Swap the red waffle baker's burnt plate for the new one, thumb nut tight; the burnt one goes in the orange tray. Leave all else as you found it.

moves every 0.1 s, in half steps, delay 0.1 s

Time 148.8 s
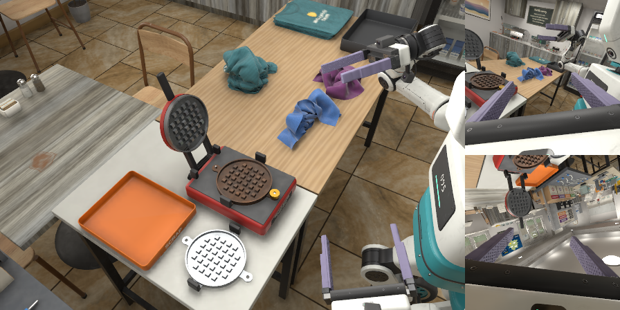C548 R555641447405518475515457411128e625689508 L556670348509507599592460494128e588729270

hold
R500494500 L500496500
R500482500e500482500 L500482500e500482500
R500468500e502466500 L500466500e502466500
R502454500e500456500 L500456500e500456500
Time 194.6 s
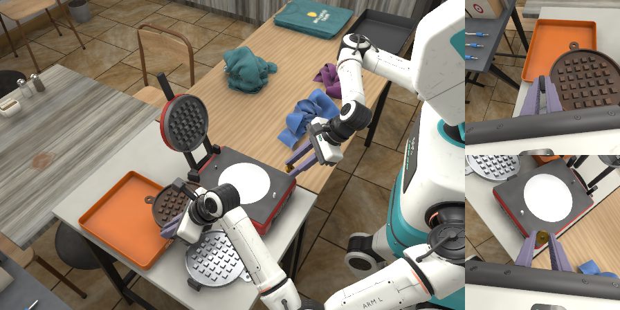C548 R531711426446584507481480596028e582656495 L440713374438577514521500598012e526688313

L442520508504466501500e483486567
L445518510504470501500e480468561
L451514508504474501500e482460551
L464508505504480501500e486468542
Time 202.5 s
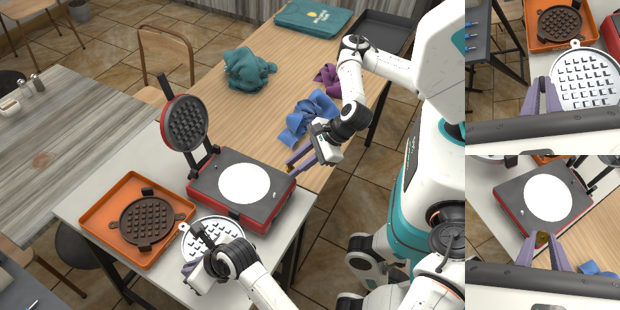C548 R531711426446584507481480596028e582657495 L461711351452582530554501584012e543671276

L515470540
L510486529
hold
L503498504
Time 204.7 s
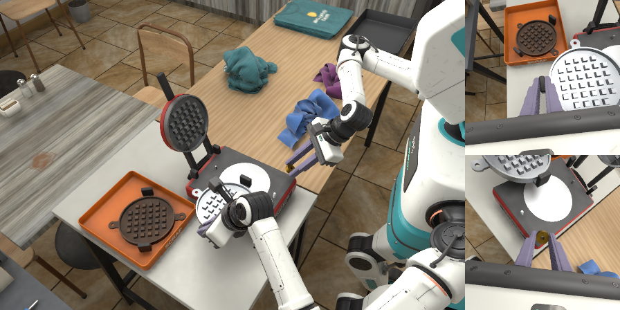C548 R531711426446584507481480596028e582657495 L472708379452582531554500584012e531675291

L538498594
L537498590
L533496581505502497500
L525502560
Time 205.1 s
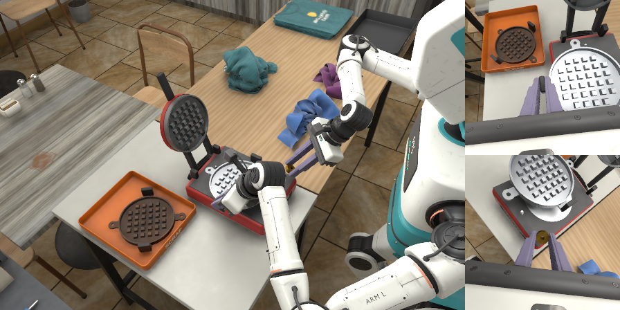C548 R531711426446584507481480596028e582657495 L479708398453582532554499584012e524677307

L516506539
L508510521
L504512507
L502506502
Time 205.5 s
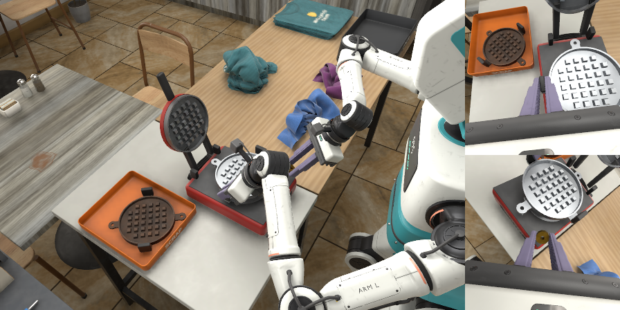C548 R531711426446584507481480596028e582657495 L481711404453582532555498584012e524679312

hold
hold
L502500502
L502504502502498500500
L502506502
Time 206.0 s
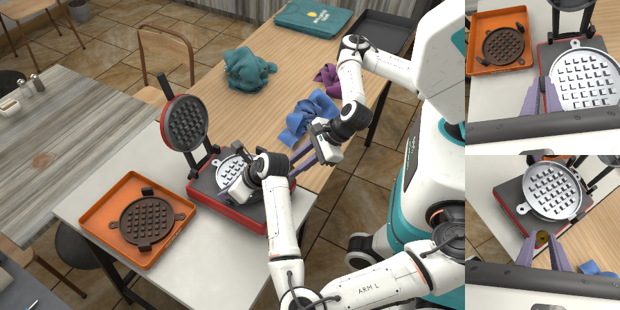C548 R531711426446584507481480596028e582657495 L482711404453582532555498584012e524679312

L502506500
L500508500
L500508500
L502506502
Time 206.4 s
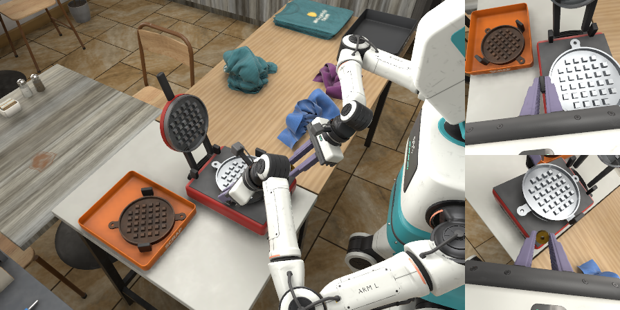C548 R531711426446584507481480596028e582657495 L482714404453582532554499584012e524680312

L502506500
L502508500
L502508500
L502508500
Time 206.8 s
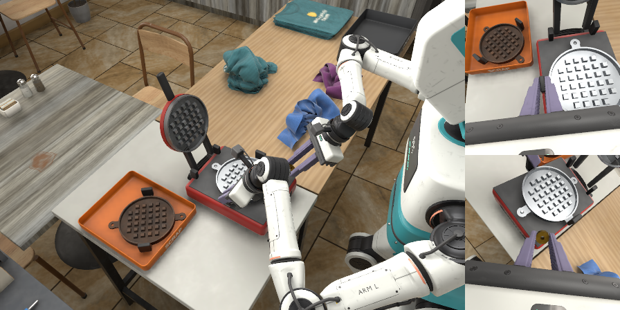C548 R531711426446584507481480596028e582657495 L482716404453582532554499584012e524681311

L502506502
L500504502
hold
hold
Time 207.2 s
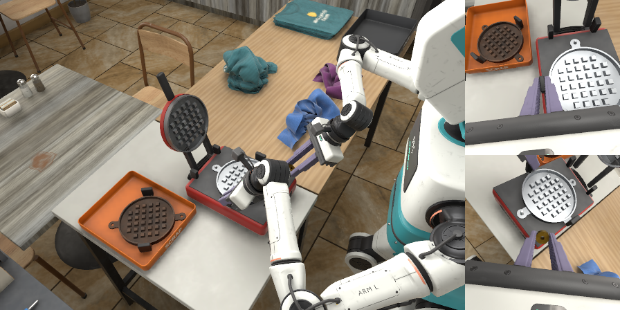C548 R531711426446584507481480596028e582657495 L482717404452582532554499584012e525682311

L500502500500500500525
hold
hold
hold
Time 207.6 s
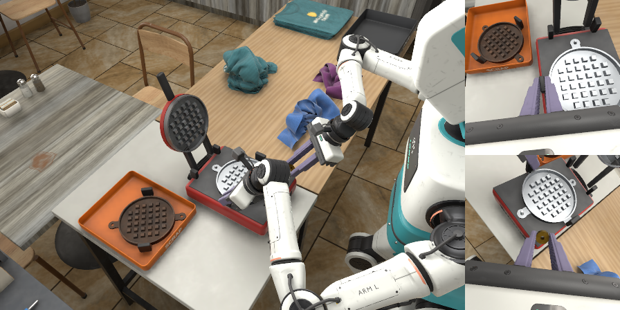C548 R531711426446584507481480596028e582657495 L482717404452582531554499584012e525682311

hold
hold
L502498500
L507490496
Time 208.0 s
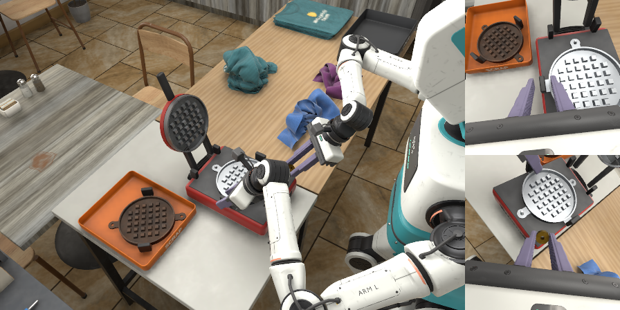C548 R531711426446584507481480596028e582657495 L482718404452582532554499584037e525682311

L512476489
L520456477e498474482
L519442465500498500500
L490450445500494500500
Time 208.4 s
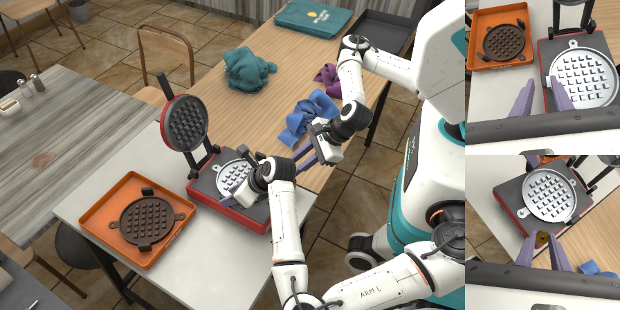C548 R531711426446584507481480596028e582657495 L485708399452582532554499584037e525677307

L458466427498492498500
L440476421498490498500
L436480421500488500500
L434482420500488500500
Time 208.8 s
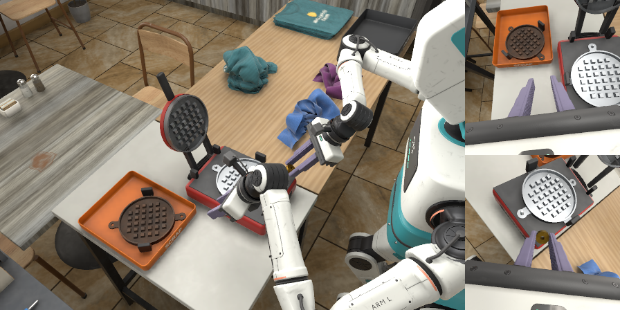C548 R531711426446584507481480596028e582657495 L474702383450582528547499588037e528673297

L434482422498490500500
L440482427498490502500
L448486435500490502500
L461490453
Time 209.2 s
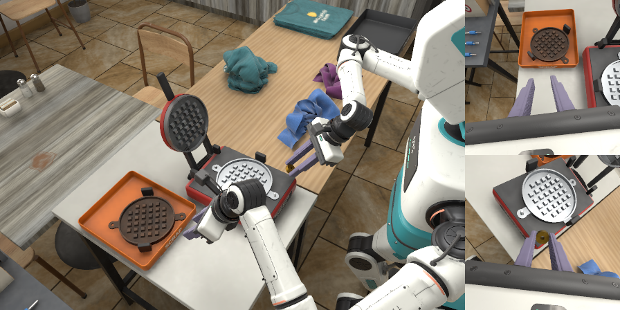C548 R531711426446584507481480596028e582657495 L460698366448582523540499592037e531671290

L475492470498496500500
L489496488
hold
hold
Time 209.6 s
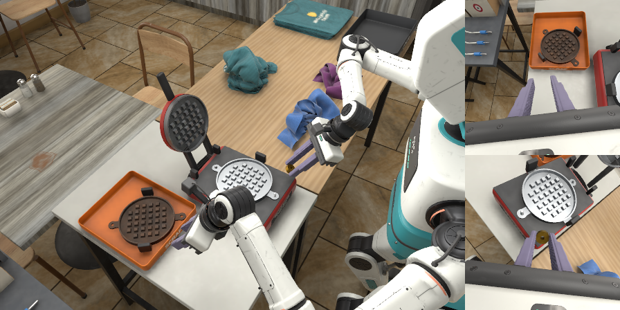C548 R531711426446584507481480596028e582657495 L457697362447582522539500592037e531670290

R497500496499498496500 L500500500
R492500491500498490500
R486502482501496484500
R481502475499492478500
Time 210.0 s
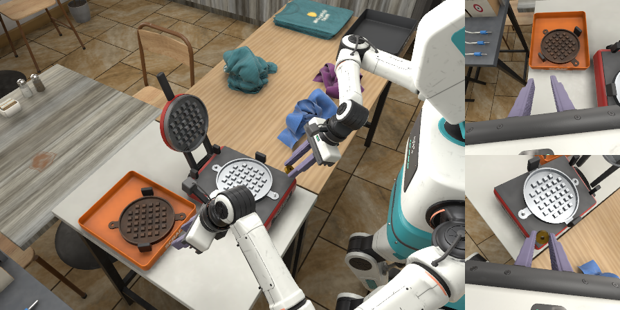C548 R529712424452588506478482596028e580656493 L457697362447582522539500592037e531670290

R478502472498490472500
R477500470500490469500
R477500468500490469500
R477500470498492470500
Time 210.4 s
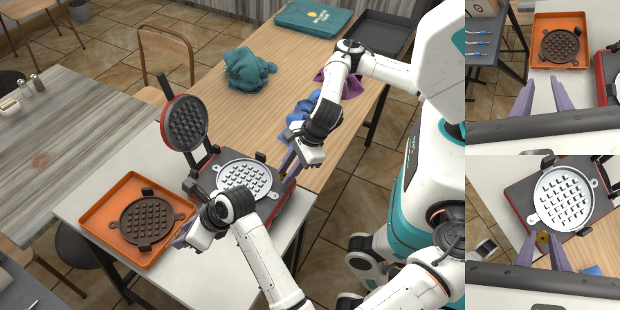C548 R524712417474597502467489594028e573655483 L457697362447582522539500592037e531670290

R479500470498492472500
R479500470500490471500
R483504477501492477500
R487508484499496484500
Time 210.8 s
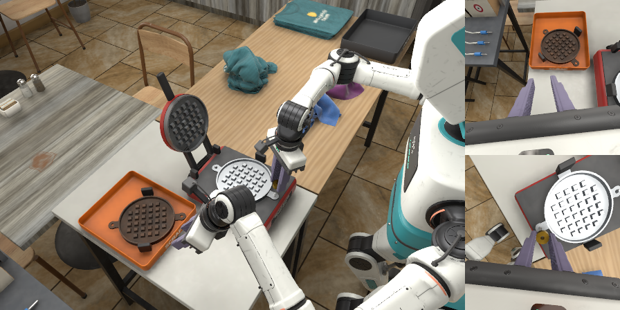C548 R520712411496600501459498591028e567655471 L457698362447582522539500592037e531670290

R492514491498498492500
R497516496
R500510500500500500500
hold
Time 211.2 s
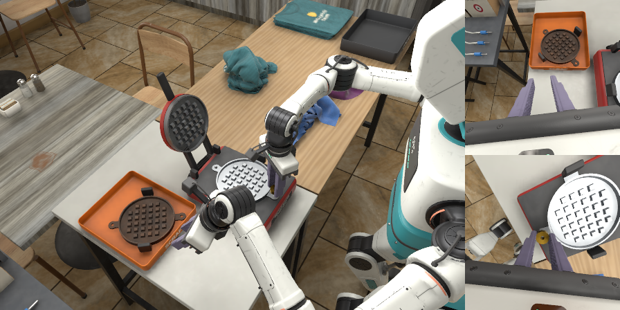C548 R519715410500600500458500591028e566656468 L457697362447582522539500592037e531670290

hold
hold
R500502500
R498506500
R498508500
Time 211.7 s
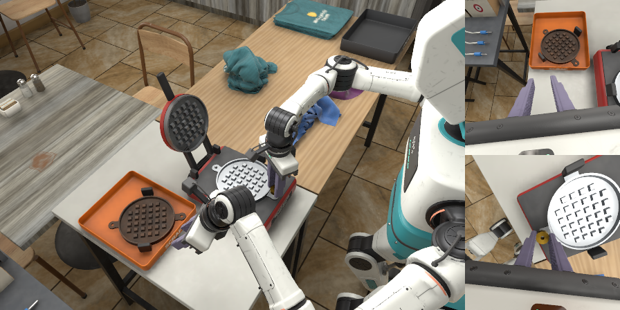C548 R519716410500600500458500591028e566656468 L457697362447582522539500592037e531670290

R500508498
R500510498
R500510500
R500508502
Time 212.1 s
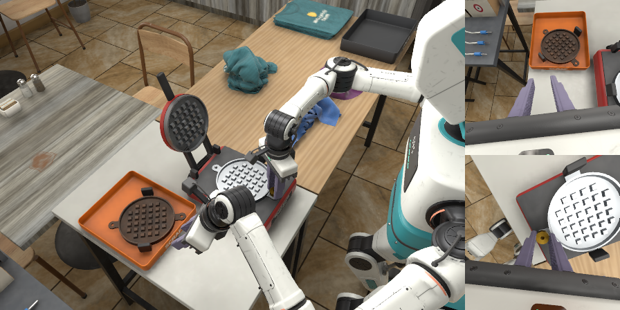C548 R519718410500600500458500591028e566658468 L457697362447582522539500592037e531670290

R500508502
R500506500
hold
hold
R500502500502544500500
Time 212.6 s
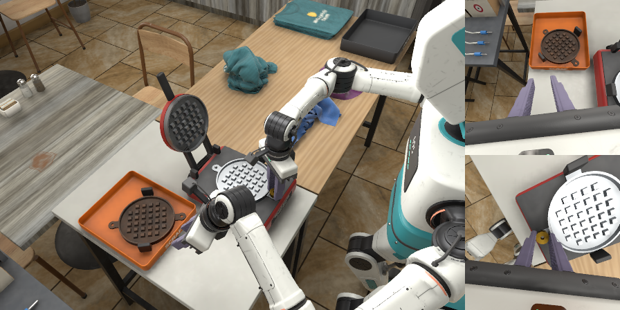C548 R519719410500600499458500591028e566658468 L457697362447582522539500592037e531670290

R500502500502590500500
R500502500500602500500
R500502500500602500500
R500502500500604500500
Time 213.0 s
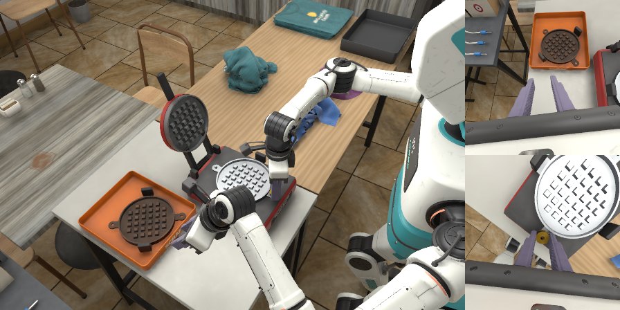C548 R519719410500600500520500598028e566658468 L457697362447582522539500592037e531670290

R500502500500604502500
R500502500500604500500
R500502500500604500500
R500502502500604500500
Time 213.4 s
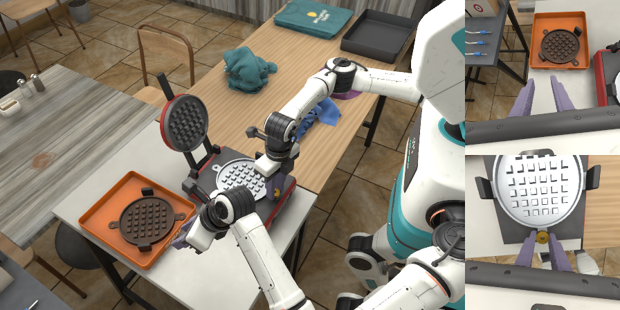C548 R519719410500600500585500553028e566658468 L457697362447582522539500592037e531670290

R500502502500604500500
R500502502500604500500
R500502502500604502500
R500502502500604502500
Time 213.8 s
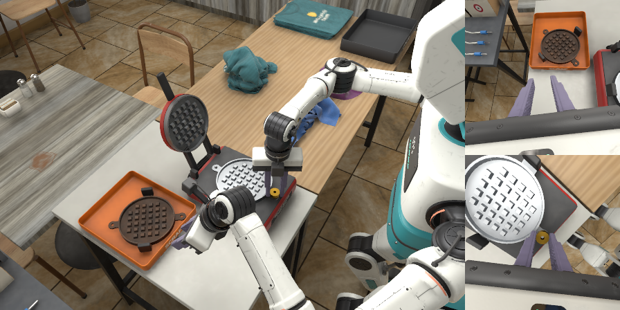C548 R519719410500600500597500476028e566658468 L457697362447582522539500592037e531670290

R500502502500604500500
R500502502500604500500
R500502502500604500500
R500502502500604500500
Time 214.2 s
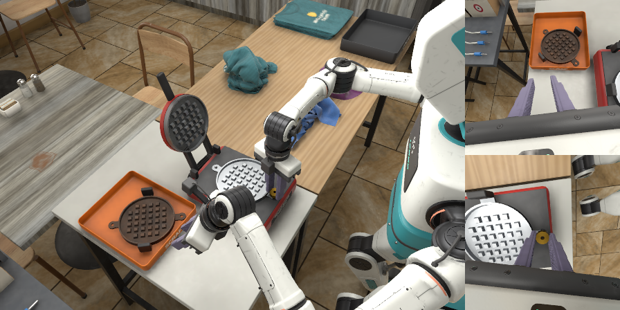C548 R519719410500600500550500414028e566658468 L457697362447582522539500592037e531670290

R500502502502604500500
R500502500502604500500e500508498
R500502500500604502500
R500502500500604502500
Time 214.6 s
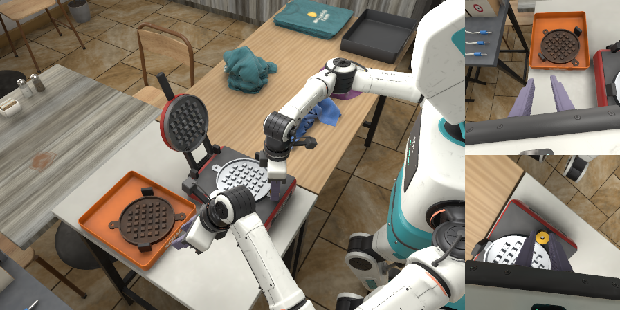C548 R519719410500600500473500404028e566659468 L457697362447582522539500592037e531670290

R500502500500604500500
R500502500500604500500
R500500500500604500500
R500500500500602500500
